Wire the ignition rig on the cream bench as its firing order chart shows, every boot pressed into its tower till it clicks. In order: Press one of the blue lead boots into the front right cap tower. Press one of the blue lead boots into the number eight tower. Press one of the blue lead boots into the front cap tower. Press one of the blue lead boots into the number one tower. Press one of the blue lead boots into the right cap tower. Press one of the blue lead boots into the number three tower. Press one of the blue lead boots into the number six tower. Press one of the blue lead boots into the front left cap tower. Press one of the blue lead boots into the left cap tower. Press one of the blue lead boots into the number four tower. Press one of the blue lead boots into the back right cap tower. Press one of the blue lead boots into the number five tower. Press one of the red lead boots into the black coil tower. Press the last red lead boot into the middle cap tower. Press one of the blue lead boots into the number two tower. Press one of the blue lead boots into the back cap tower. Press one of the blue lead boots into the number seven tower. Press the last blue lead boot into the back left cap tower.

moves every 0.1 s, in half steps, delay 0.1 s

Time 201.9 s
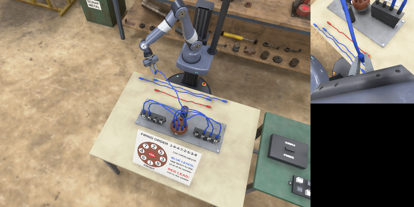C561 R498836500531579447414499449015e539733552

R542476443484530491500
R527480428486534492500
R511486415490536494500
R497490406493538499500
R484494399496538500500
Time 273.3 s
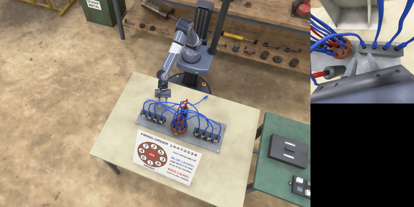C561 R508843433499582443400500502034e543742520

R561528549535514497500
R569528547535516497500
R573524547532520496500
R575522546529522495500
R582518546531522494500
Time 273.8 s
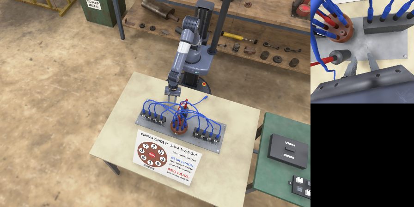C561 R526850445495596471402500518034e553739521

R584518546530522493500
R586518545529524491500
R587518544528524489500
R588518541528524489500
R587520539527522487500
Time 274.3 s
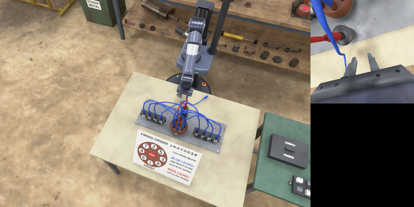C561 R552856457500600501409499541034e563739517

R585518536528522485500
R584516534527522483500
R580512530525522484500
R576508527524522482500
R567504523524522480500
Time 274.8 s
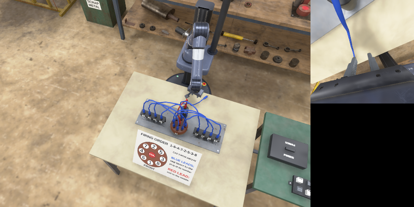C561 R573859465514596522418499557034e567742512

R561502519523524479500
R558502519523524479500
R557504517523522479500
R554520516520522478500
R547538515516520480500
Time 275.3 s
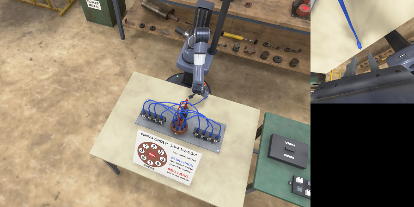C561 R589861470538585536432500573034e569747505

R529546512509512488500
R513544507503506494500
R502526504
hold
R498498501500500500500
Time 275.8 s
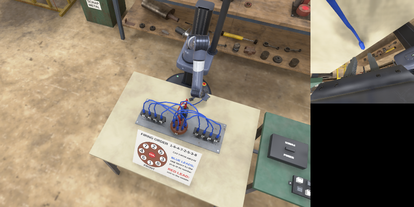C561 R595871471548579538438500578034e568755497

hold
hold
R503528514501500497500
R508554523503498496500
R510552522
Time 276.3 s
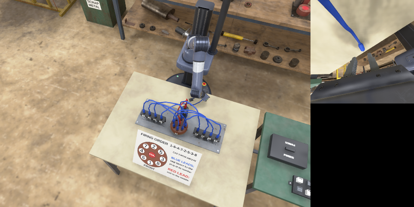C561 R595875473549578539438500578034e568756496

R508538514502500499500
R505524509
R501514502
R499506503
hold
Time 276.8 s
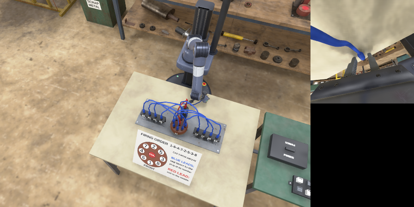C561 R597883475549577540437500578034e569763490

hold
hold
R498500501
R498502501499500498466
R498502501
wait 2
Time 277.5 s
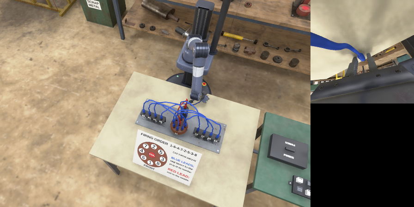C561 R597884475550577540437500578025e569763490

hold
hold
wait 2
R497480504499498503500
R494460506496494505500
R483456514490486510500
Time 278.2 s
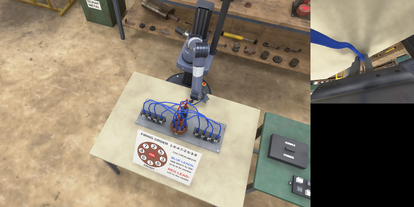C561 R597882475549578540437500578015e569762491

R470466521484480518500
R464476522479476520500
R461480521477476521500
R459476517476476520500
R458468516476478518500
